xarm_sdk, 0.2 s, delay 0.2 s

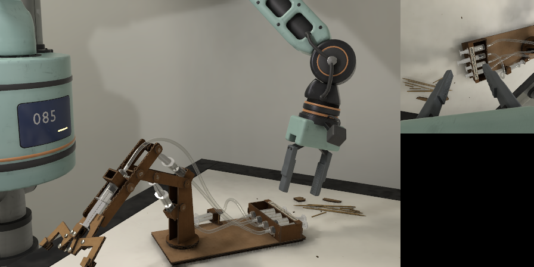R 681 75 78, -15 -17 -97, -65 -72 22, 58. Camera 857 -684 356, -43 87 -23, 89 45 1
arm.set_servo_cartesian([681.0, 75.2, 77.8, 167.1, 0.0, -42.1])
arm.set_gripper_position(616)

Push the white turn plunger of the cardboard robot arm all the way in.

arm.set_servo_cartesian([679.8, 74.5, 68.7, 167.1, 0.0, -42.1])
